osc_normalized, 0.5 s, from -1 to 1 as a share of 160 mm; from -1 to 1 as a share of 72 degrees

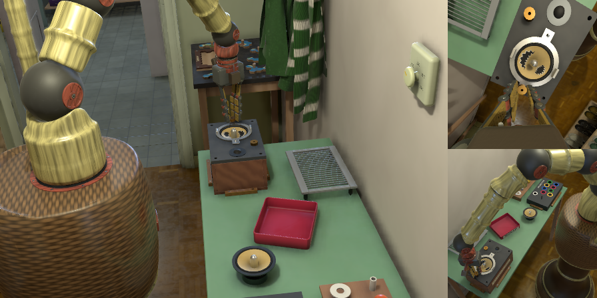R 505 480 156, 0 -1 -100, -94 -33 1, 20. Base. Camera 187 -1089 956, 15 85 -50, 97 -22 -7

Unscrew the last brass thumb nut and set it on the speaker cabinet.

[-0.005, 0.001, 0.000, 0.003, -0.002, 0.833, 1.00, 0.000, 0.000, 0.000]
